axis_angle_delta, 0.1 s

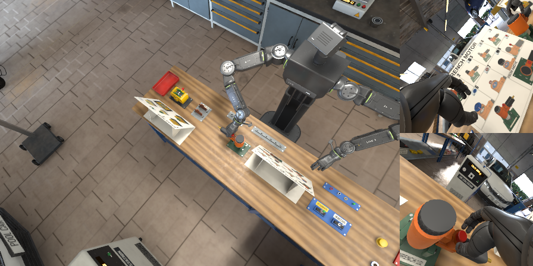R 534 -188 152, 0 0 -100, 99 -17 0, 27, tips 12 19 104, 20 59 105, 5 59 105, -9 34 51, -18 33 47. L 414 341 217, 34 0 -94, -87 38 -31, 34, tips 12 -16 104, 20 -62 106, 6 -62 105, -9 -34 55, -18 -33 50. Base. Camera 967 95 1548, -20 -31 -93, -65 75 -12

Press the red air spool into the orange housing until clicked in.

right position: 0.0 0.0 0.7; gripper: 2.7; thumb: 0.0 -0.1 0.0; index: 0.0 0.1 0.0; middle: 0.0 0.0 0.0; ring: 0.0 0.0 0.2; little: 0.1 0.0 0.2
left position: 0.0 0.0 0.0; gripper: 3.4; thumb: 0.0 0.0 0.0; ring: 0.0 0.0 0.0; little: 0.0 0.0 0.0
